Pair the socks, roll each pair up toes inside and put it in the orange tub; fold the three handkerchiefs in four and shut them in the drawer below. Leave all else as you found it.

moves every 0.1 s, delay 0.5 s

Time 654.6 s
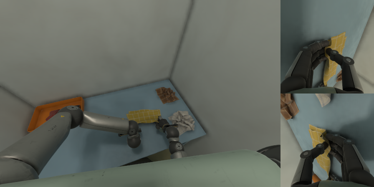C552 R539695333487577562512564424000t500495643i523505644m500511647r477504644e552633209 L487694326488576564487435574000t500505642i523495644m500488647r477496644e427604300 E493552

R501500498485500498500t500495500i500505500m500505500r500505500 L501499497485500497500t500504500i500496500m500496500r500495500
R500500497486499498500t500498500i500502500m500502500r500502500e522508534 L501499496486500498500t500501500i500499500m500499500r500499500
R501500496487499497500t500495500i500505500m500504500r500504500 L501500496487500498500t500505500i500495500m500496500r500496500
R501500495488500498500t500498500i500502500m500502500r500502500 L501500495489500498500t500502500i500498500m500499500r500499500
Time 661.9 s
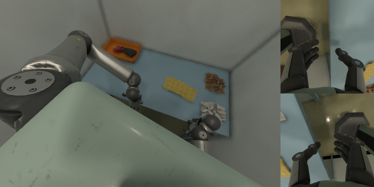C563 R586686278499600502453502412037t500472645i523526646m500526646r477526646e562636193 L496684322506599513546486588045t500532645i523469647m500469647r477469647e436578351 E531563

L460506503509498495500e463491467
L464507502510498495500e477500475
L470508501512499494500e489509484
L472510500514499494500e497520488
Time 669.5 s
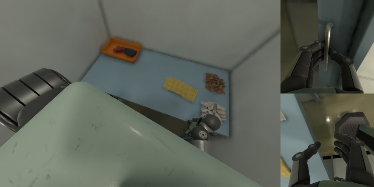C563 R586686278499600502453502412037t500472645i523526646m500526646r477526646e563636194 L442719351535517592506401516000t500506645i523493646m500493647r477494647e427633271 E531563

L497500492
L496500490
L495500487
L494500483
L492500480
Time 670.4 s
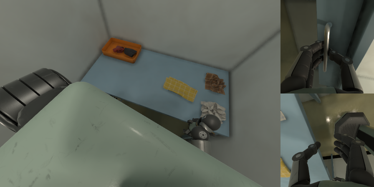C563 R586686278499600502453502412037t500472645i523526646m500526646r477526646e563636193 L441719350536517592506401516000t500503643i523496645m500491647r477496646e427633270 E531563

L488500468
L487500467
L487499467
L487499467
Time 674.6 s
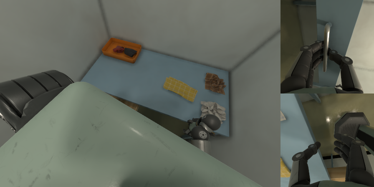C563 R586686278499600502453502412037t500472645i523526646m500526646r477526646e563636194 L421719297536517592506401516000t500503643i523495645m500491647r477495646e430631246 E531563

L495499488
L495499488
L494499487
L494499487
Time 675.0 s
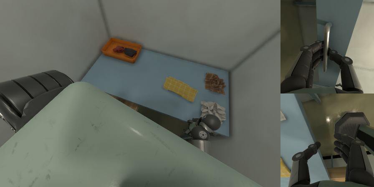C563 R586686278499600502453502412037t500472645i523526646m500526646r477526646e563636194 L420719294536517592506401516000t500503643i523495645m500491647r477496646e430630245 E531563

L494499487
L494499488
L494499488
L494499488
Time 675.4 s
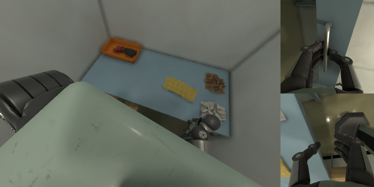C563 R586686278499600502453502412037t500472645i523526646m500526646r477526646e563636194 L419719292536517592506401515000t500503643i523495645m500491647r477496646e430630245 E531563

L494499487
L494499487
L494499488
L495499488
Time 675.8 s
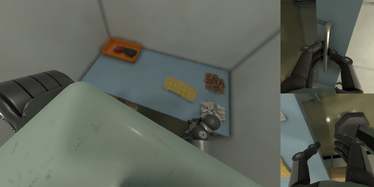C563 R586686278499600502453502412037t500472645i523526646m500526646r477526646e563636194 L418719290536517592506401516000t500503643i523495645m500491647r477496646e430630245 E531563

L495499488
L494499488
L494499487
L494499487
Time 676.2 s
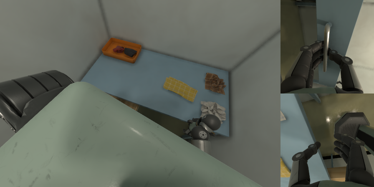C563 R586686278499600502453502412037t500472645i523526646m500526646r477526646e563636194 L417719287536517592506401516000t500503643i523495645m500491647r477496646e429630245 E531563

L495499488
L495499488
L494499488
L494499488
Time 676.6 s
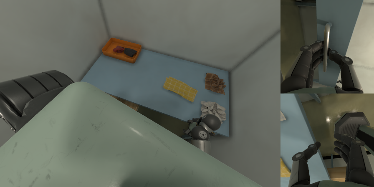C563 R586686278499600502453502412037t500472645i523526646m500526646r477526646e563636194 L417719285536517592506401516000t500503643i523495645m500491647r477496646e429630245 E531563

L495499488
L495499488
L495499488
hold
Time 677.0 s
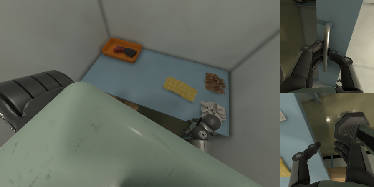C563 R586686278499600502453502412037t500472645i523526646m500526646r477526646e563636194 L416719283536517592506401515000t500503643i523495645m500491647r477496646e428630245 E531563

L496499492
hold
hold
L497499495t500488493i500505497m500509496r500506497e498497494
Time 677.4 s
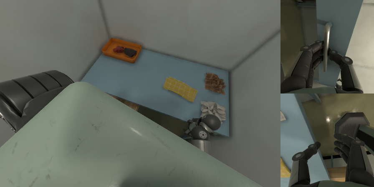C563 R586686278499600502453502412037t500472645i523526646m500526646r477526646e563636194 L415719280536517592506401515000t500503643i523495645m500491647r477496646e428630246 E531563

L498499496t500496498i500502499m500503499r500502499e498496491
L498499496t500501500i500499500m500499500r500499500
hold
Lt500501500i500499500m500499500r500499500
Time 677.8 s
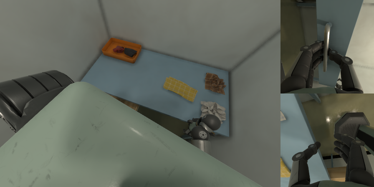C563 R586686278499600502453502412037t500472645i523526646m500526646r477526646e563636194 L414719279536517592506401516000t500503643i523495645m500491647r477496646e427630246 E531563

hold
Lt500503499i500497499m500497499r500497499
Lt500509500i500493500m500494500r500493500
L499499498t500516500i500487500m500491500r500488500
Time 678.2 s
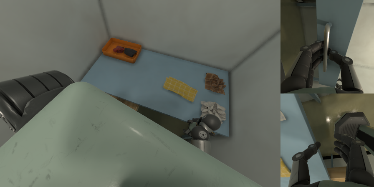C563 R586686278499600502453502412037t500472645i523526646m500526646r477526646e563636194 L414719280536517592506401516000t500504644i523494645m500490647r477495646e427629244 E531563

Lt500517500i500483500m500489500r500484499
Lt500515501i500486501m500489500r500487500
Lt500512501i500489501m500489500r500489501
Li500495501m500493500r500494501
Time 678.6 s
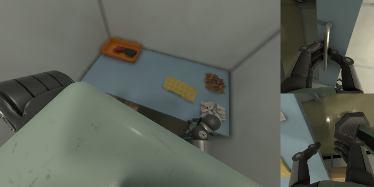C563 R586686278499600502453502412037t500472645i523526646m500526646r477526646e563636194 L414719279536517592506401516001t500507644i523491646m500488647r477491646e427629244 E531563

Li500499500m500497499
Lr500499500
Lm500501500
hold
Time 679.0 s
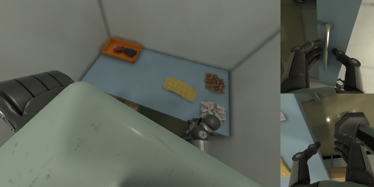C563 R586686278499600503453502412037t500472645i523526646m500526646r477526646e563636195 L414719279535517592506402516030t500523644i523475646m500476647r477476646e427629244 E531563

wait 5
L499498495498500500500
L496496488496500501500
L493491481494500503500
L492485480492500504500
L494478486490500504500
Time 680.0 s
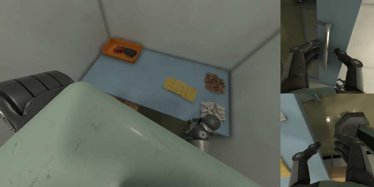C563 R586686278499600503453502412037t500472645i523526646m500526646r477526646e563636195 L414719279535517592506402516039t500529645i523472647m500472647r477472647e427629244 E531563

L496474493490500504500e450450469
L499471496490500504500e435443488
L500468497488500505500e428441511
L501468499487499505500t500503500i500498500m500497500r500498500e435446529
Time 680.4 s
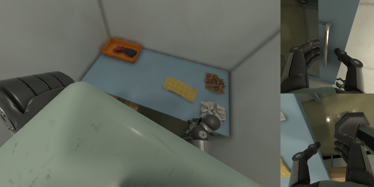C563 R586686278499600502453502412037t500472645i523526646m500526646r477526646e563636194 L413718276535522591508402520039t500529645i523472647m500472647r477472647e425625236 E531563

L503470502487500504500t500506500i500494500m500494500r500494500e446457544
L505474509488500504500t500509500i500491500m500491500r500491500e456469557
L506477518489500505500t500510500i500490500m500491500r500491500e466477562
L508478526489500504500i500493500e474479565
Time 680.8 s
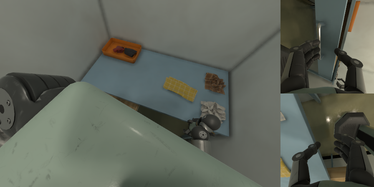C563 R586686279499600503453502412037t500472645i523526646m500526646r477526646e563636195 L410707271534539586514408536039t500529645i523472647m500472647r477472647e405604224 E531563

L511481532489500504500r500496500e482479563
L514483534489500504500e488480563
L515485532490500503500e495484562
L516486530491500503500e502490559
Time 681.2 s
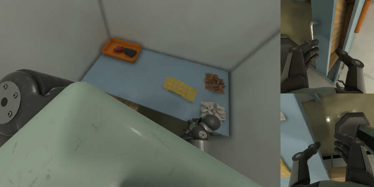C563 R586686279499600503453502412037t500472645i523526646m500526646r477526646e563636195 L411696270530556578520417552045t500532645i523469647m500469647r477469647e381585242 E531563

L517488528492498503500e505490553
L517489526493497502500e508492545
L517490525493497502500e509490539
L518491526493497502500e509486536
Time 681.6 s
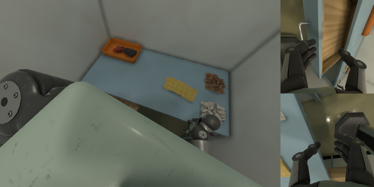C563 R586686278499600502453502412037t500472645i523526646m500526646r477526646e563636194 L415687283525572565525431567061t500540645i523461647m500462647r477461647e372575269 E531563

L519491526493497502500
L520492527493497502500
L522493526492497502500
L522494524493497502500
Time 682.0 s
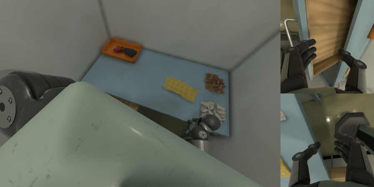C563 R586686278499600502453502412037t500472645i523526646m500526646r477526646e563636194 L421682296520581555526441577061t500541645i523461647m500462647r477461647e373571293 E531563

L520495522494497502500
L517497517494498502500
L513498512496499501500
L508498508498499501500
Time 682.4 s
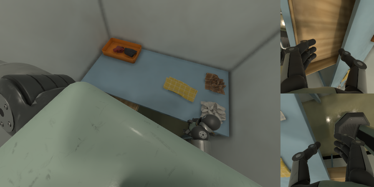C563 R586686278499600502453502412037t500472645i523526646m500526646r477526646e563636194 L428679306515586548524450583061t500541645i523461647m500461647r477461647e377564307 E531563

hold
hold
hold
hold
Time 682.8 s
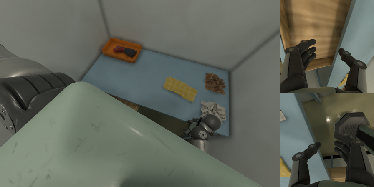C563 R586686278499600502453502412037t500472645i523526646m500526646r477526646e563636194 L436677316510591540522459589061t500541645i523461647m500461647r477461647e381556317 E531563

hold
hold
hold
L501499498
